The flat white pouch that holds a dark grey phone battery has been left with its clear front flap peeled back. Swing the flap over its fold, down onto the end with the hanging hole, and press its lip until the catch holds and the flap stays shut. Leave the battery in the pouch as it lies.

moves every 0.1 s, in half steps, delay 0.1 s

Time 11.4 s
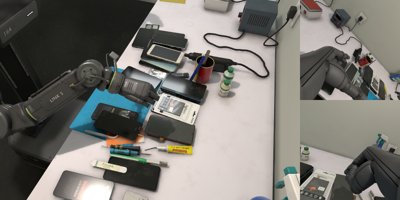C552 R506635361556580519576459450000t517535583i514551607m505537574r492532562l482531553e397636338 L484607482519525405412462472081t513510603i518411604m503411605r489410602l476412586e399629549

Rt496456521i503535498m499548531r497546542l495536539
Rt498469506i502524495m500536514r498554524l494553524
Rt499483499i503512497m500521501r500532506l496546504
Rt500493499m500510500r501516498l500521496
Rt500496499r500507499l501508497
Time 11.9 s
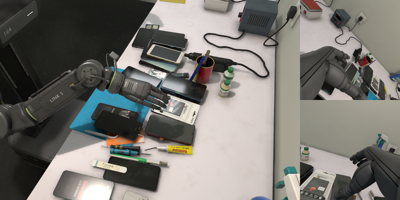C552 R506635361556580519576459450081t513491604i517588605m504587605r489585603l476584588e397636338 L484607482519525405412462472081t513510603i518411604m503411605r489410602l476412586e399629549

Rm500503500r500505499l500504498
hold
hold
hold
hold
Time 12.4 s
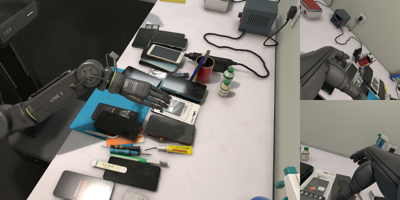C552 R506635361556580519576459450081t513490603i518589604m504589605r489590602l476587586e397636338 L484607482519525405412462472081t513510603i518411604m503411605r489410602l476412586e399629549

hold
hold
hold
hold
hold
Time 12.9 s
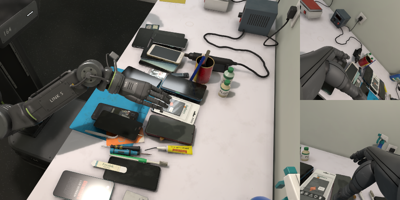C552 R506635361556580519576459450081t513490603i518589604m504590605r489590602l476587586e397636338 L484607482519525405412462472081t513510603i518411604m503411605r489410602l476412586e399629549

done
